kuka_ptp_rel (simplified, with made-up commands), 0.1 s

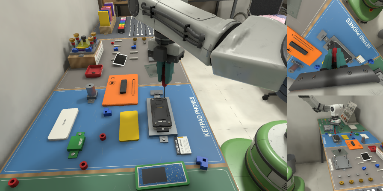R joints -75 59 105 130 -57 -99 -113, 598 1 913, 0 0 -100, -83 56 0, 15. Torso joints 502. Base. Camera 660 476 1208, 1 -79 -61, -100 1 -4

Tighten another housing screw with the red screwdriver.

PTP_REL {A1 0.43, A2 0.86, A3 0.61, A4 -0.16, A5 -0.23, A6 0.96, A7 -3.02}
GRIP(0.0)
